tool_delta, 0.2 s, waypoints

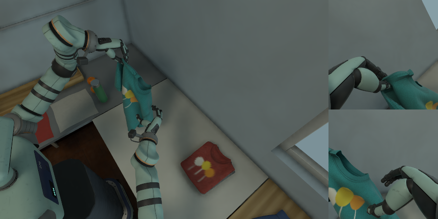R -89 582 382, -52 24 82, 84 0 54, 57, tips 13 4 104, 17 74 105, 3 74 105. L -156 417 491, 27 96 7, -81 26 -52, 0, tips 11 -35 105, 17 -44 106, 3 -44 106. Base. Camera 980, -2 83 56, 100 3 0

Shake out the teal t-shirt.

R500500500t500500501i500501500m500500500 L500500500t503481492i499512495m501508496
